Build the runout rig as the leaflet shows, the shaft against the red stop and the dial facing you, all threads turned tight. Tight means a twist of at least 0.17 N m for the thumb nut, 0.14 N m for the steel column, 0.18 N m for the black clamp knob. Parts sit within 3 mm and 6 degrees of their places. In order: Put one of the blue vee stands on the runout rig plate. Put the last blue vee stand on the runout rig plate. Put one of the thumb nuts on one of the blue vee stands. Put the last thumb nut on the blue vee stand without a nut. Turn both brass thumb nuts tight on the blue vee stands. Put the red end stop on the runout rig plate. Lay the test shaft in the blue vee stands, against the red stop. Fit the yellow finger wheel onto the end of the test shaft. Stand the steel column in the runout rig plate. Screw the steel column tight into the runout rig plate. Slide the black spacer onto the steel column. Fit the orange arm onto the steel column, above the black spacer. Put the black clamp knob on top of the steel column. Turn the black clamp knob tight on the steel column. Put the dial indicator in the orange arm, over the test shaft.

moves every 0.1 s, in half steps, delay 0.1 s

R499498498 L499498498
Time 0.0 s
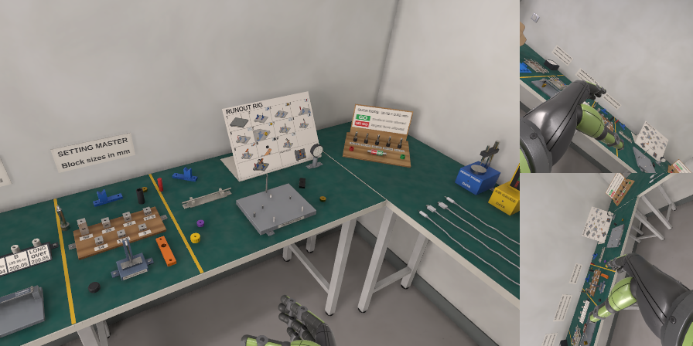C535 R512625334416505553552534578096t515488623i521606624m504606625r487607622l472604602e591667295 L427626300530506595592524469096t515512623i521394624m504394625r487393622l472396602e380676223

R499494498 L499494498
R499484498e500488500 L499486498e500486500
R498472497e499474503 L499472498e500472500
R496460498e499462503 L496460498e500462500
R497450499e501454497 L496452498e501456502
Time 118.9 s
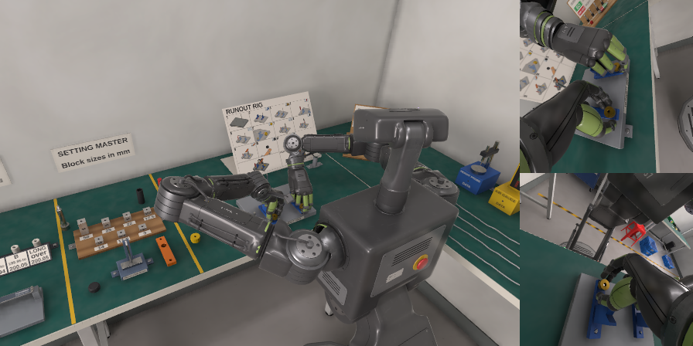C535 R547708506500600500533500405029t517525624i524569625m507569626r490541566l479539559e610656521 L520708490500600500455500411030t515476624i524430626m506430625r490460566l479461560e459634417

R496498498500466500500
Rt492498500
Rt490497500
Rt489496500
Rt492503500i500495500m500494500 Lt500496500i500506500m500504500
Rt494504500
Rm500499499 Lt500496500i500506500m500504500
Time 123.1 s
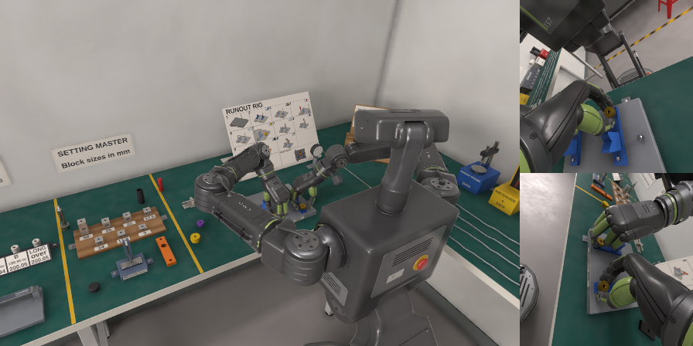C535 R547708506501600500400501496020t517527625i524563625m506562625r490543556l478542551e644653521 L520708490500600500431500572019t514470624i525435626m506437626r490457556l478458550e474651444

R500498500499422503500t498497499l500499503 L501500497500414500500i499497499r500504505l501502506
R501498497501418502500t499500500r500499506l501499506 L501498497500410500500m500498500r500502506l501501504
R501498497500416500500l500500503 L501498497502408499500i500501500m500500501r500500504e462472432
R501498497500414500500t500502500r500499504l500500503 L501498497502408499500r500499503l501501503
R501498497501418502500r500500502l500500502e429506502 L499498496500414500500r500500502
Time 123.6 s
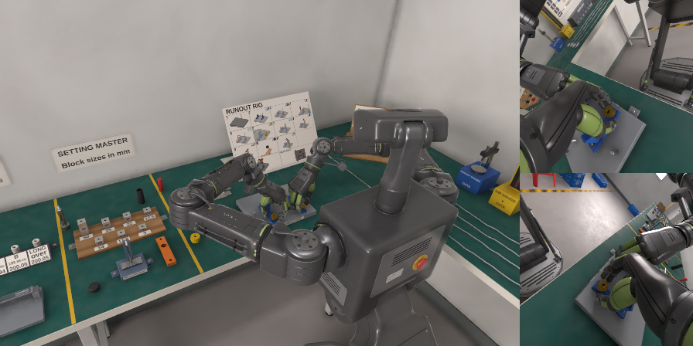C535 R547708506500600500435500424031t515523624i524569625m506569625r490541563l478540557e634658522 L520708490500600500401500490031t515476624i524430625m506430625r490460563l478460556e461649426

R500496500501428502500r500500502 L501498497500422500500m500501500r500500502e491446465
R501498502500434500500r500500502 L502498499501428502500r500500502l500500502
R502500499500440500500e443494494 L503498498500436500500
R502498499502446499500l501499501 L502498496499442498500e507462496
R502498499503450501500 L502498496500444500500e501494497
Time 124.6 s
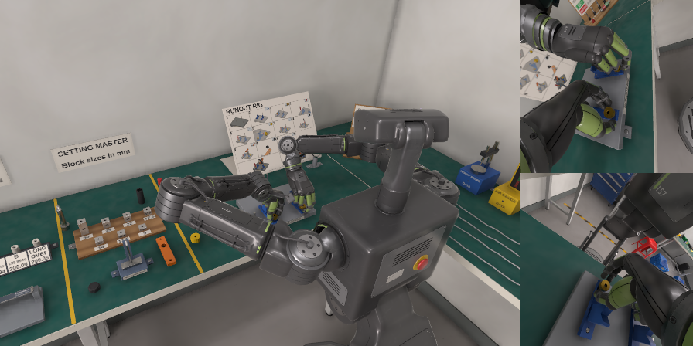C535 R548708506500600499550499413027t522527624i524569625m506569625r490540566l479539559e604655519 L520708490500600500456500410031t515476624i524430625m506431625r490460566l479461559e459635417

Rt489495501
Rt489493500
Rt493493500
Rt496492500
Rt498491501 L503498501
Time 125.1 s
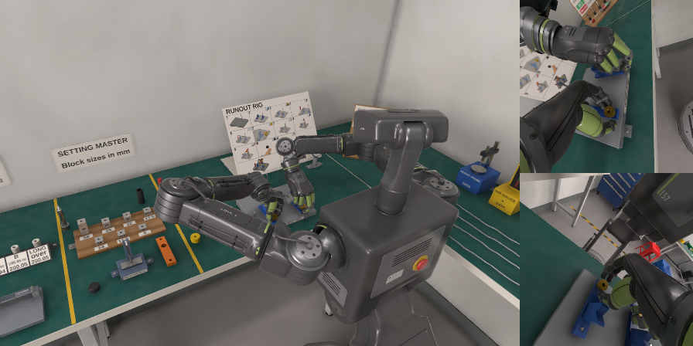C535 R547708505500600499553499415026t512528624i524569625m506569625r490540566l479539559e603654519 L519708490500600500456500410031t515476624i524430625m506431625r490460566l479461559e459635417

R499498503t499491501
Rt501491501
Rt501491500
Rt502491500
Rt502502501i500496501m500496501 Lt500496500i500505500m500505500
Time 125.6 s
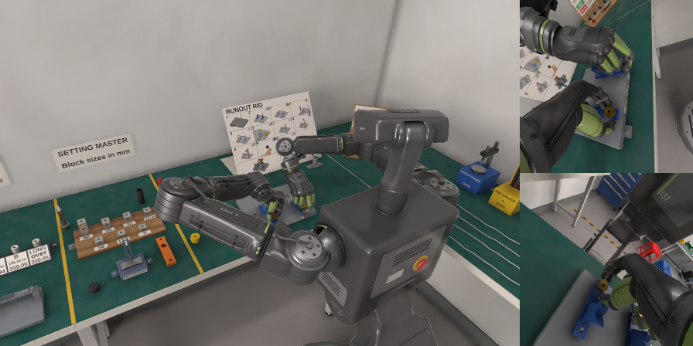C535 R547708505500600499553499415028t512526624i524569625m506569625r490540566l479539559e603654519 L520708490500600500456500410031t515476624i524430625m506431625r490460566l479461559e459635417

Rt502503501
Ri500496500m500495500 Li500505500m500505500
Rt501504500i500494500m500494500 L503498501t500497500i500505500m500505500
Rt501503499i500496499m500498499 Lt500497500i500505500
Rt501508497i499493498m500496498r500500497l500500498 Lt500497500
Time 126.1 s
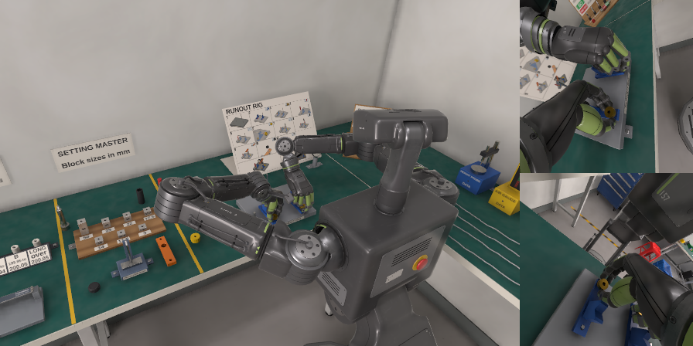C535 R547708505500600499553499415019t515531625i524566626m506564626r490540566l479539559e603654519 L520708490500600500456500410021t515472624i524436625m506436625r490460566l479461559e459635417

Rt502514496i498491497m500495497 Lt500497499i499502499m500501499
Rt502513495l501500497 Lt501491497i499504498m500503498r500500497l500500498
Rt502513496i499490497m500494498r500500497l501501497 Lt502485495i498507497m500506497
R503498501t501510497i499491497m500495498 Lt502486496r500500497l501500497
R503498501501504502500t501508498i499492498m500497499r500500497l500500498 L503498498500504500500t501491498i499506499m500504499r500500497l501499497
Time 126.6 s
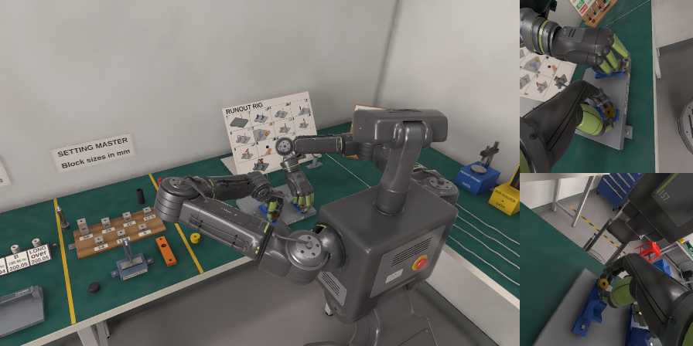C535 R547708505500600499553499415015t515533623i524565626m506562625r491540563l479539556e603654519 L520708490500600500456500410017t515470624i524437625m506440624r490460564l479461558e459635417

R503498501501524502500m500497499r500500497l500500498 L503498498498526501500r500500497e506486506
R503498501500544500500t502510497i498491498m500496499l500500498 L502498499498546501500r500500497l500500498
R503498501500552500500t502513496i498490497m500494498r500501497l500501498 L503498501500554500500t501491497i499508497r500500497l500500498e495528503
R502498499500558500500t503513496l500501498 L504496499502562499500t501492498i499507498l500500498e487570502
R502498499500564500500r499501498 L503496498502570499500t501491498i499506498m500503499r500499497l500499498e491586508
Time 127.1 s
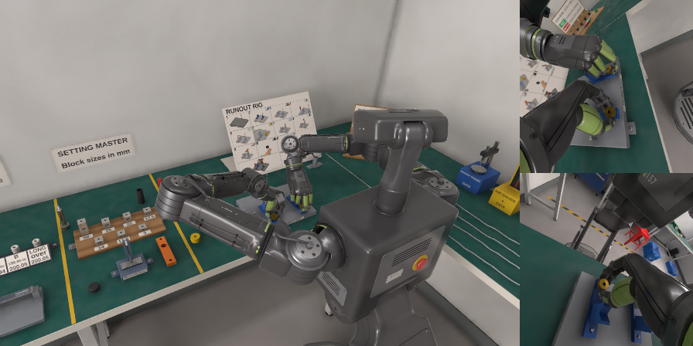C535 R547708505500600500528500404015t514533624i524565626m506562625r491540559l479540553e609655521 L520708490500600499432499426016t515470624i524437626m506440625r490460560l479460554e459636418

R502498499500568500500m500495498r499501499l500501499e562496510 L502496499502574499500l500499498
R503498498500576500500t503511497i499492498m500497499r499501499l500501499 L502496499501584502500
R503498498500584500500t503512497 L503496498501592502500t501490497i499507498r500499499l500499499
R502498496500586500500t502509497i499494498m500498499r500501499 L503496498500594500500i499508498m499504498l500499499
R501498497500586500500r500502499e570484497 L501496497500594500500t500491498i499507498
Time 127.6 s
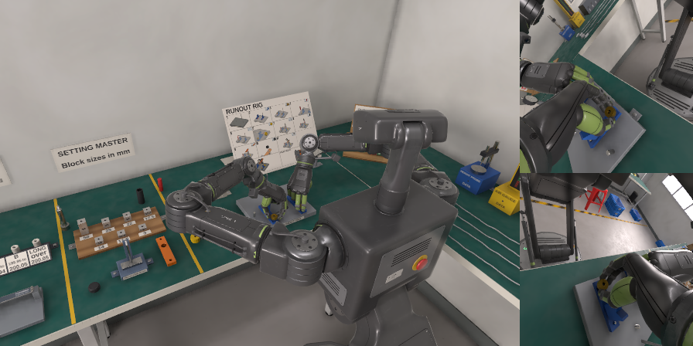C535 R547708506500600500468500405015t514533624i524564625m506561625r490541557l478541551e627655523 L520708491500600500401500483016t516469624i524436626m507440625r490459557l478459552e462651427

R501498497500586500500t503511497i498494498 L501496497500594500500t500490497i499508498r499499499
R499498496501584502500t503512497 L501496497500592500500t501488497i499509497m500505498e555494572
R499498496501578502500t503511497e536464493 L499496498500584500500t501487496i499510497
R499496496498572501500t503513496 L499494498501576502500
R497498495499568498500t504515496i499493498m500497499e508478497 L496496498501552502500t500486496i498511497m500505498
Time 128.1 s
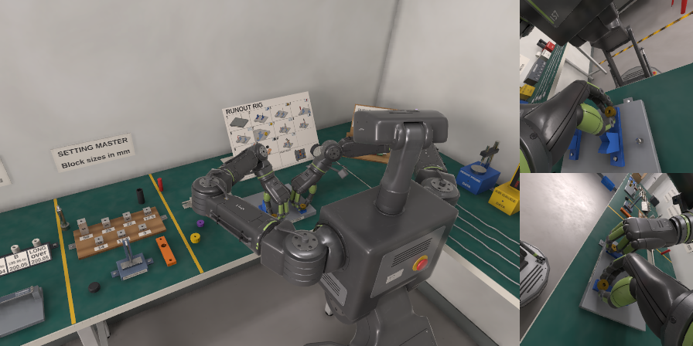C535 R548708506500600501407500464016t514532624i523564625m506561624r490543556l478542551e643648521 L521708490501600500429501571015t516469624i524437626m506441624r490457556l478458551e475652445

R497498495499566498500t504516495i499492498e507512500 L496496498t500487496
R495498496500560500500e501536502 L496496498500504500500e502500503
R495496496500536500500t505515495 Le502494503
R495496496500514500500
hold
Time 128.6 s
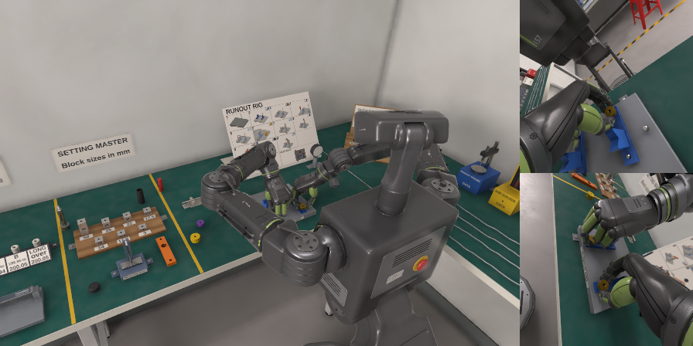C535 R548708506500600500401500517015t513532624i524563625m506561624r490543556l478542551e645650521 L521708490501600499448501586015t515468624i524436626m506441625r490457556l478458551e479652449

hold
R495496496502494499500t505511497i499496499m500498499 L496496498501492502500t501491497i499509497m500504498
R495496496502484499500t501503500i500499500m500499500 L496498498501482502500t500497499i500503499m500501499
R495498496500462500500t500499500i500501500m500501500 L496498498501460502500t500501500i500499500m500499500
R496498498500440500500t500497500i500503500m500504500 L496498498501436502500t500503500i499496500m500497500
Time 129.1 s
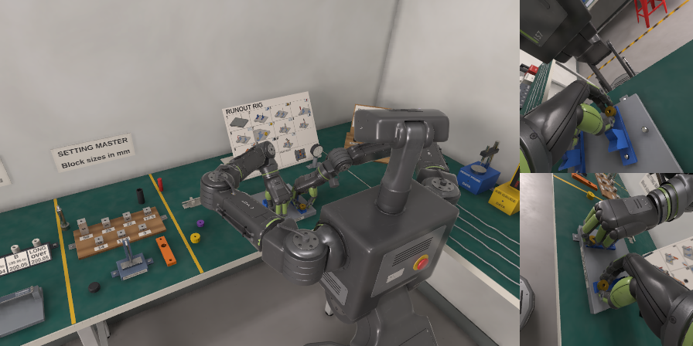C535 R548708506500600500401500513016t513531624i524563625m506561624r490543556l478542551e645649521 L521708490500600499443501582016t515468624i525436626m506440625r490457556l478458551e478652448

R496498498500430500500t500496500i500506500m500507500 L496498498500422500500t501506500i499494500m500494500e453498452
R497496499500428500500t501495500m500507500r500499502l500499501 L498498497502418499500t501508500i499494499m500492499r500502503l500500503
R500498500500424500500t502496500m500505501r500498506l501498505 L499498496502416499500t501505501i500497500m500492500r500502506l501502505
R500498500501420502500t502498500r500498504l500498504 L499500496500414500500i500500499m500496501r500501505l500502503e454496434
R501498497501416502500t501500500r500498507 L501500497500410500500i500502500m500500501r500500503l501502505
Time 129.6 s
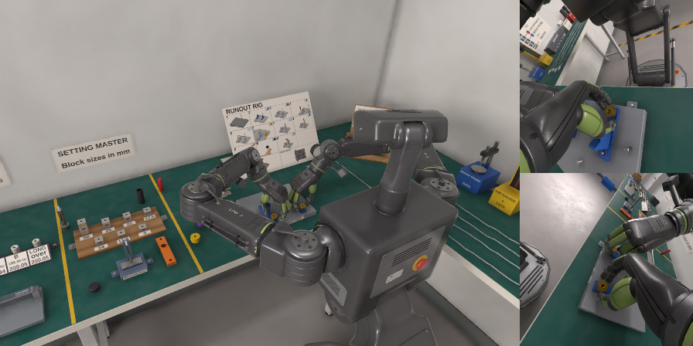C535 R547708506501600500413501451030t514524624i524569625m506569625r490542558l478541552e641652522 L520708490500600500404500527031t515476624i524429626m506431625r490459559l478459553e466652434

R501498497500416500500l501498503 L501498497502408499500r500500502e466474434
R501500497500418500500r500499505l501499503 L499498496502412499500r500500502l501501504
R500498500500426500500r500500502 L501498497500420500500r500500502e486456461
R500498500500432500500 L502498499500428500500r500500502e496442476
R502498499500438500500l500500501 L502498499500434500500r500500502
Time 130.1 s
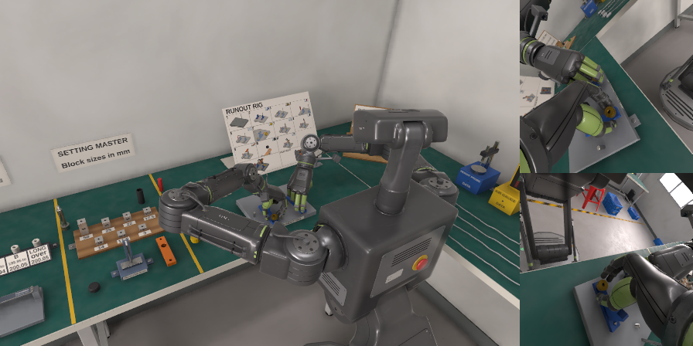C535 R547708506500600500471500404030t515524624i524569625m506569625r490540566l479538558e624657523 L520708490499600500415499448031t515476625i524431626m506431626r490459563l479461559e458644419

R502500499500444500500 L502498496499438498500e504464492
R502498499501446502500l500500501 L505498497499440498500r500500501e499498496
R502498499503438501500l500501501 L502498499502456499500
R500498500502426499500e437488484 L500498500503480501500
R497498499500442500500e451480487 Le498508501
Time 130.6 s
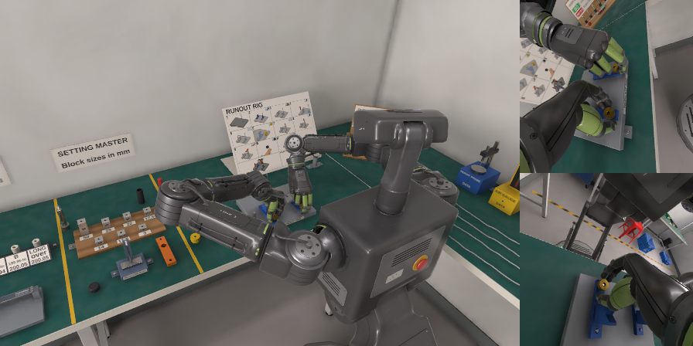C535 R547708506500600500528500404030t517525624i524569625m506569625r490540566l479538559e609657521 L520708490500600500454500411031t515476625i524431626m506431626r490459565l479461559e458637417

R493498497500474500500t494498500 L500498500
R493500497500492500500t491496500
Rt490495500
Rt489494500
Rt488492500
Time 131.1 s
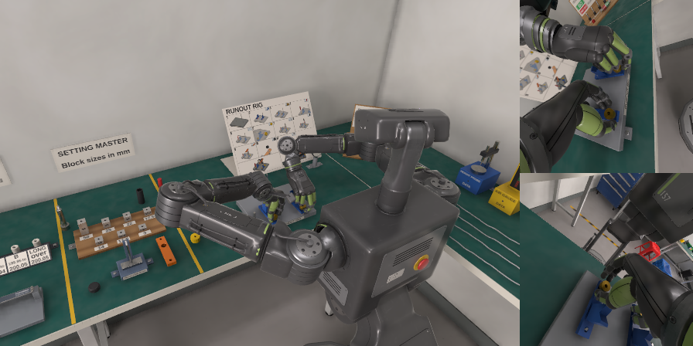C535 R548707506500600499552500415025t521529624i524569625m506569625r490540566l478539559e604655519 L520708490500600500456500410031t515476625i524431626m506431626r490459565l479461559e458638417

Rt487491500
Rt489490500 L496498498
Rt494489501
Rt497489501
Rt499488501
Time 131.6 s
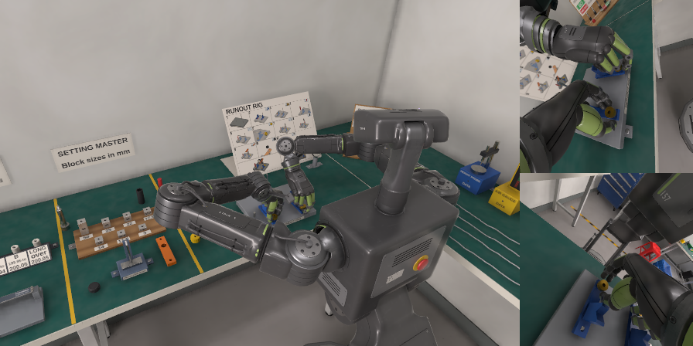C535 R547707505500600500553500415026t510528623i524569625m506569625r490540566l478539559e603655519 L519708490500600501456500410031t515476625i524431626m506431626r490459565l479461559e458638416

Rt500488501 L502500499
Rt504501501i500495500m500495500 Lt500494500i500506500m500505500
R498500504t505504501
R498500504t505505501i500495500m500495500 Lt500494500i500506500m500506500
Rt503504500i500499500m500495500 Lt500495500i500505500m500505500
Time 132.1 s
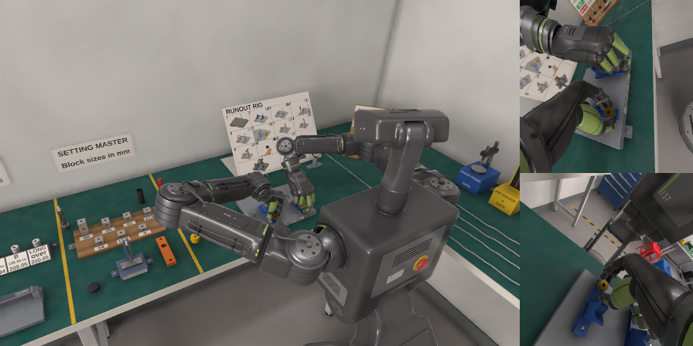C535 R547707505500600500553500415022t512529624i524566626m506566625r490540566l478539559e603655519 L520708490500600500456500410023t515472625i524435626m506434626r490459565l479461559e458638416

Rt501502499i499497499m500498499 Lt500496499i500503499m500502499
Rt501507497i499494498m500496498r500501498l501500498 Lt500490497i499505498m500503498r500500498l500499498
Rt501512496i499491498m500494497r500500497 Lt501485495i499508497m500504497r500500497l501500497
Rt502513496i499491498m500493497l501500497
R503498501501506502500r500500497 L502496499500506500500t502485495i499510497m500505498r500500497l501499497
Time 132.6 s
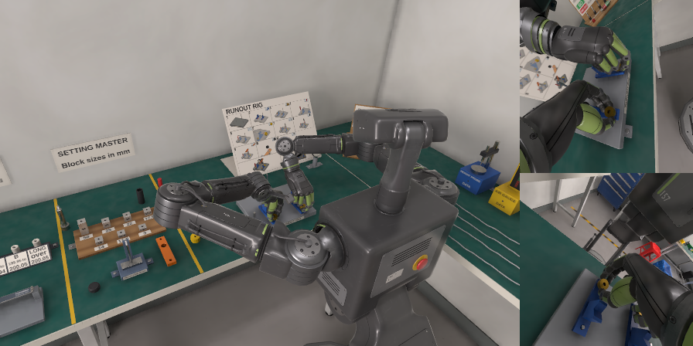C535 R547708505500600499553499415017t515533624i524566626m506564625r490540564l479539558e603655519 L519708490500600500456500410016t515469624i524436625m506439624r490459563l479461557e458638416

R503498501503526501500r500500497l501500498 L503496498498526501500r500500497l501500497e505484504
R503498501502546499500l500500498 L504496499500548500500t502491498i498508498m500502500
R503498501500554500500r500500497l500500498e538502511 L504496499500558500500i498509498r500499497l500500498
R503498501500558500500l500500498 L504496499500562500500l500500498e499530513
R502498499501564502500 L503498498500568500500r500499497
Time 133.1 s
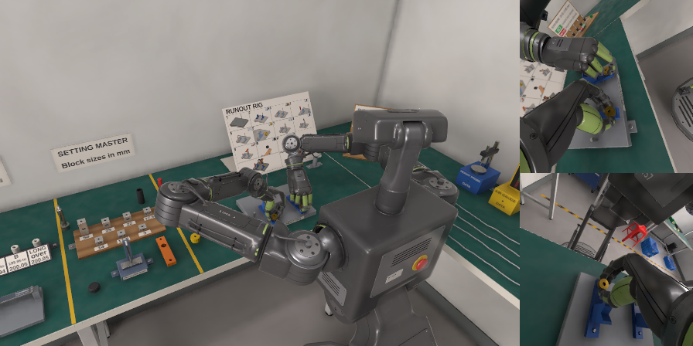C535 R547708506500600500522500403016t514534624i524565626m507564625r490540560l479539554e609655521 L519708490500600500427500431016t515469624i524436626m506439624r490459559l479461554e458638417

R502498499501568502500i498491497r500501498l500501498 L503498498500574500500l500499498
R502498499500576500500 L503496498500582500500e516534542
R502498499498584501500e573496505 L502496496500590500500r500499499
R502498499499586503500t502513496m499496499r499501499l500501499 L502496496500594500500l500499499
R501498497501586502500 L501496497500594500500t502490497r500499499
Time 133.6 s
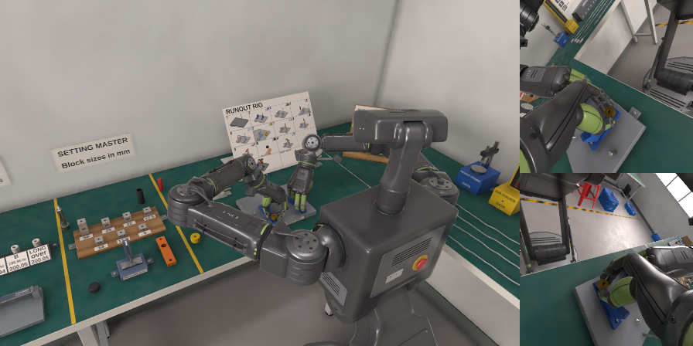C535 R547708506500600500453500412016t515533624i524565625m507562624r490541557l479540552e627655523 L520708490500600500400500501016t515469624i524436626m506439625r490458557l478459551e462647427

R501498497500586500500e562478495 L501496497500594500500t502491497i499508497r499499499
R498498497500584500500r500501499l500501499 L501496497500592500500l500499500
R498498497500578500500 L499496496500584500500e551500559
R498498497498572501500 L498496497500576500500t502488497i498509498m500503499
R498498497500568500500 L498496497500552500500t502486495i498510497m500504498
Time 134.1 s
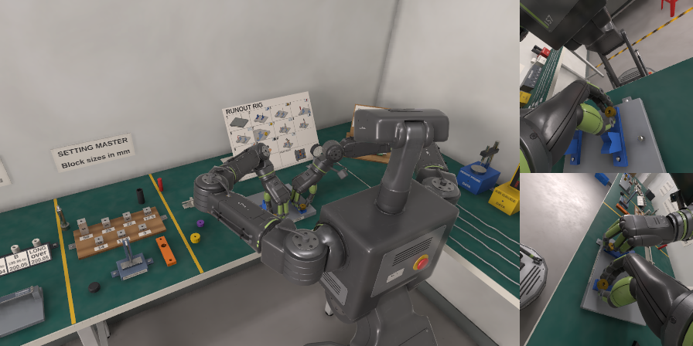C535 R548708506500600500405500470015t515533624i524565625m506561624r490542556l478542551e643649521 L521708490501600500435500576016t515469624i524437626m506440624r489457556l478458551e475651445

R495498496500566500500e504508499 Lt502485495
R493498497500560500500e499538503 L496496498501504502500i498511496
R494498499500538500500i499493499m501499500r500501500
Lt502486496
hold
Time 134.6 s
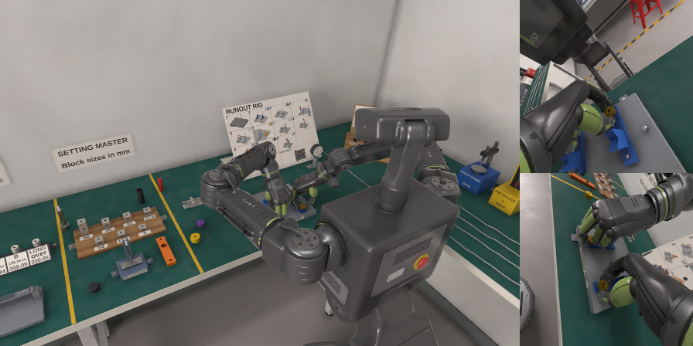C535 R548708506500600499401500517016t514531624i523563625m506561624r490542556l478542551e645650521 L521708490500600500448500585015t515468624i523436626m506440624r489457556l478458551e479650449

hold
R494498499502494499500t502511497i499496499 L496496498500494500500t501490497i499508498m500503499
R494498499502484499500t501503500i500499500m500499500 L496496498500484500500t500497499i500502499m500501499
R496498498500462500500t500499500i500501500m500501500e499488498 L496496498500458500500t500501500i500499500m500499500e476498478
R496498498500442500500t500497500i500504500m500504500 L496496498500434500500t501504500i500497500m500497500
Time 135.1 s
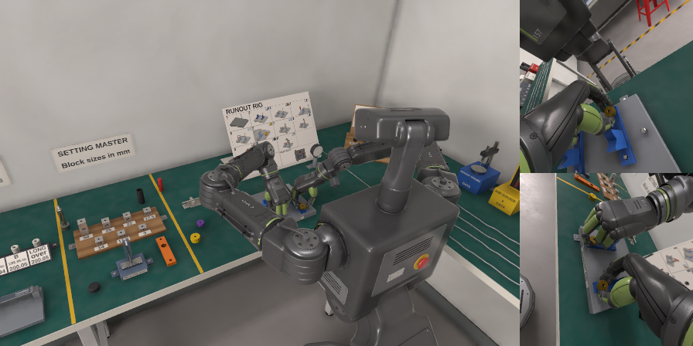C535 R548708506500600500401500512017t514530624i523563626m506561625r490543556l478542551e645650521 L521708490500600500444500583016t515468624i523436626m506439624r489457556l478458551e478651448

R496500498500432500500t500495499i500506500m500506500 L497498495500424500500t501506500i499495500m500494500
R499498498500428500500t500495500m500507501r500500503l500499501 L499500496500420500500t501506500i500495500m500494500r500501502l500500503
R500498500500424500500t501496500r500499504l501498505e468520507 L501498497500416500500t500504500i500497499m500494500r500502506l501502505e455488439
R500498500501420502500t501498500r500496505l500498504 L501498497500414500500i501500500m500497501r500501505l501502506
R501498497501416502500t501500500m500501500r500498506l501498506 L501498497500410500500r501503504l501501503
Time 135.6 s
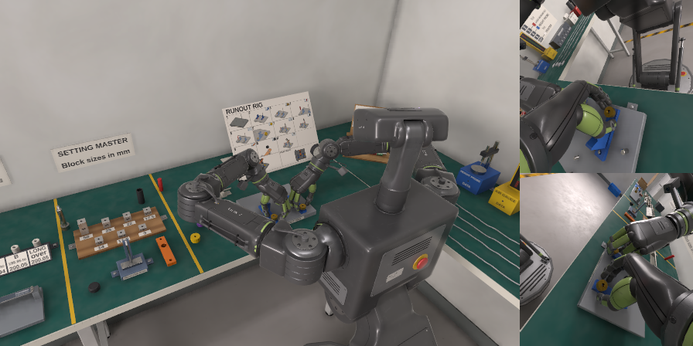C535 R547708506500600500417500445030t514524624i524569626m506569625r490542559l478540554e641651522 L520708490500600500402500519030t515475624i523430625m506431625r490459560l478459554e466650435

R501498497500414500500r500500504e434516505 L499498496502408499500r501502503l500500502e468476437
R499498498500418500500r500501503l501500504 L499498496502414499500r500501503l500500502
R501498497500428500500r500500502l500500502 L501498497500422500500r500500502e489448462
R502498499500436500500 L502498499500428500500r500500502
R503500501501442502500r500499501e443498494 L502498499500436500500r500500502e508438490
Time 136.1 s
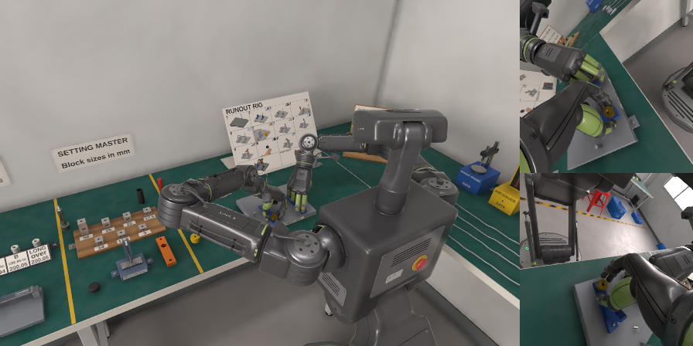C535 R547708506500600500477500403030t515524624i524570626m506569625r490541565l479539559e624656523 L520708490500600500418500443030t515476624i524431626m506430625r490461564l478460558e459641419

R502500499501446502500 L503498498500442500500r500499501l501501501
R502498499502450499500 L503498498500446500500r500499501e503480498
R502498499502446499500 L502498499500454500500e496514498
R500498500500434500500 L500498500500472500500
R497498499500432500500 L500498500
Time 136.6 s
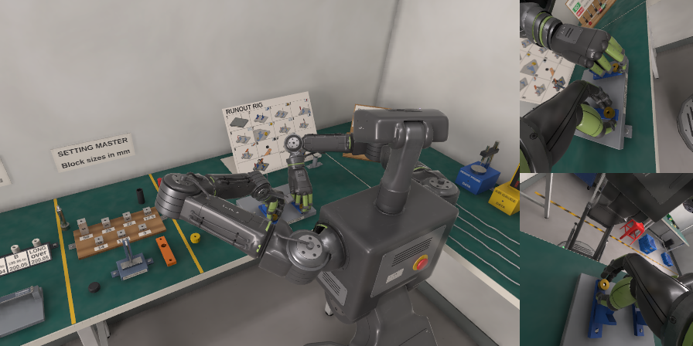C535 R547708506500600500530500405030t518525624i524570626m506569625r490540566l478539559e610656521 L520708490500600500455500411030t515476624i524431626m506430625r490460566l479461559e460632418

R496500498500458500500t495499500
Rt491499500
R491500494t490498500
Rt488498500
Rt490504500i500494500 Lt500496501i500506500m500505500
Rt492504500
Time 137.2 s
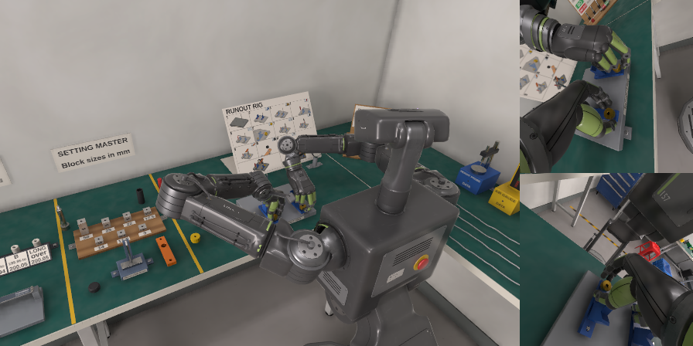C535 R548707507500600499552500415029t522526625i524570626m506570625r490540566l478539559e604655519 L520708490500600500456500410030t515476624i524431626m506430625r490460566l479461559e460633418

Rt493505500i500494500 Li500507500m500505500
Rt495499500i500498500m500498500 Lt500494500i500505500m500505500
Rt498503499i500496499m500496499 Lt500495499i499503499m500502499
Rt500509497i499493498m500493498r500500497l501501498 Lt500491497i499506498m500503498r500500498l500500498
Rt500513496i498490497m500492498 Lr500500497
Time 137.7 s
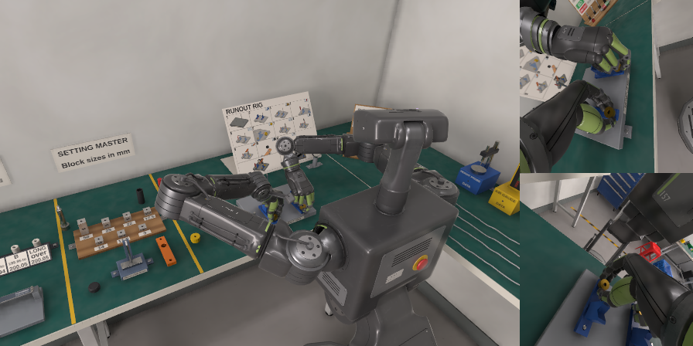C535 R547708506500600500553499415018t517533624i524565626m506567625r490540566l478539559e603656519 L520708490500600500456500410019t515470625i524437626m506437625r490460566l479461559e460633418

Rr500500497l501501497 Ll501500497
R499498498501508502500t500513496i498490497r500500497 L501498497500506500500t501492498i499506499m500503500r500500497
R499498498501526502500m499493498r500500497l500500498e518496505 L501498497500526500500t501490497i499507498r500500497l501499498e504488502
R498500497501544502500r500500497l500500498 L502496499500544500500t501489497i498508498m500504499r500500497l500500498e501502502
R498500497501550502500t501512496r500500497l500500498 L502496499500552500500r500500497l500500498e490540499
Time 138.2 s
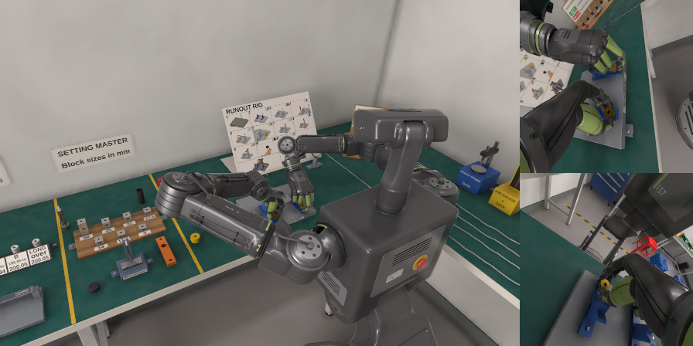C535 R547708506500600500546500411016t517534624i524564626m506566625r490540561l479540556e605655520 L520708490500600500448500414017t516469624i524437626m506438625r490460562l479461556e460632418

R498498497500556500500 L502496499502558499500r500500497l500500498
R496498498500562500500r500501498l500501498 L500496500502564499500i499507498l500499498
R496500498501564502500e554500510 L502496499502568499500
R496500498501574502500 L502496499500578500500t500488497i499508498m500504499r499499498l500499498e513538537
R496498498501584502500m500495498r499501498l500501498 L500496500500590500500t500486496i499509497m500504498
